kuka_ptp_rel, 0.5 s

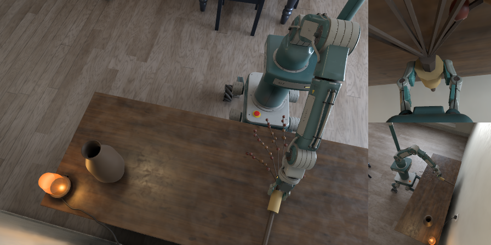R joints 5 45 87 -8 22 -165, 680 -63 49, 43 -9 -90, 23 97 2, 37. Base. Camera 902 -349 979, -44 -9 -89, -17 99 -2

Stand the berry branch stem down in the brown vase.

PTP_REL {A1 2.77, A2 -5.51, A3 -3.06, A4 11.08, A5 10.78, A6 11.84}
GRIP(32.0)
